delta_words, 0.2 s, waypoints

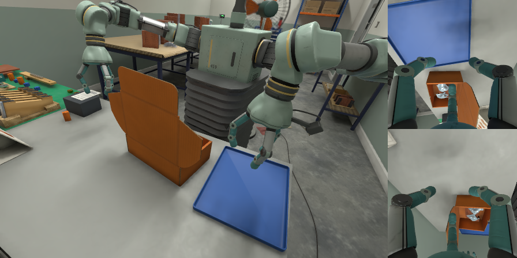R -325 277 651, 3 97 -25, 96 4 29, 73, tips 0 -45 147, 38 22 147, -38 22 147. L 164 282 350, -13 99 -2, -5 -3 -100, 73, tips 0 45 147, 39 -22 147, -38 -22 147. Base. Camera 476, 4 55 84, 100 -8 0

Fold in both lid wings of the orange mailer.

R right 20 near 20 tipaway 0 open 1t500500500i500500500m500500500 L left 50 near 10 ccw 1 tipleft 2 open 1i500500500m500500500 B500500500
